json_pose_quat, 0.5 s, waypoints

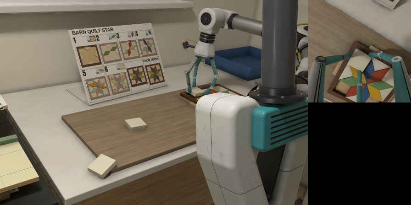R 663 -403 840, 4 5 -100, 3 -100 -5, 61, tips 0 -34 199, 33 19 200, -33 19 199. Base. Camera -221 446 1316, 74 -53 -41, -56 -83 7
{"arm": {"position": [0.663, -0.403, 0.840], "rotation": [0.025, -0.999, -0.012, -0.021], "gripper": 0.061, "thumb": [0.000, -0.034, 0.199], "index": [0.033, 0.019, 0.200], "middle": [-0.033, 0.019, 0.199]}, "base": [0.000, 0.000, 0.000]}

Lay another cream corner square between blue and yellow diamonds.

{"arm": {"position": [0.661, -0.404, 0.834], "rotation": [0.008, -1.000, -0.015, -0.018], "gripper": 0.046, "thumb": [0.000, -0.033, 0.199], "index": [0.028, 0.016, 0.199], "middle": [-0.029, 0.018, 0.199]}}
